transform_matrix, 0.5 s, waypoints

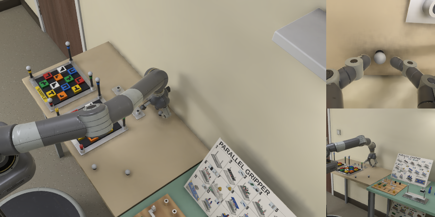R 789 -105 35, 18 3 -98, 8 100 4, 33, tips 0 -29 175, 30 125 157, 0 27 178, -30 125 157. Base. Camera 18 -880 1476, 43 43 -79, 75 -66 5
matrix: -0.981 0.079 0.177 0.789 0.085 0.996 0.029 -0.105 -0.174 0.043 -0.984 0.035; gripper: 0.033; thumb: 0.000 -0.029 0.175; index: 0.030 0.125 0.157; middle: 0.000 0.027 0.178; ring: -0.030 0.125 0.157
base: 0.000 0.000 0.000

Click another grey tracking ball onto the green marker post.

matrix: -0.981 0.084 0.176 0.789 0.090 0.995 0.032 -0.105 -0.173 0.047 -0.984 0.027; gripper: 0.004; thumb: 0.000 -0.022 0.175; index: 0.030 0.123 0.159; middle: 0.000 0.016 0.177; ring: -0.030 0.122 0.160
